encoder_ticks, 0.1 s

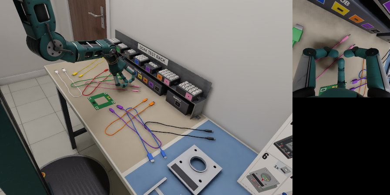R joints -13 -3 83 15 -48 99, 453 45 30, 40 -36 -84, -28 -92 27, 16, tips 0 -17 136, 14 8 136, -14 8 136. Torso joints 832. Base. Camera -30 -603 554, 56 57 -60, 76 -64 9
1895,2014,2993,2222,1506,3175,16,0,-17,136,14,8,136,-14,8,136,832,0,0,2048

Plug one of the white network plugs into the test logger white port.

1926,1981,3029,2239,1495,3143,16,0,-16,137,14,9,136,-14,9,136,832,0,0,2048
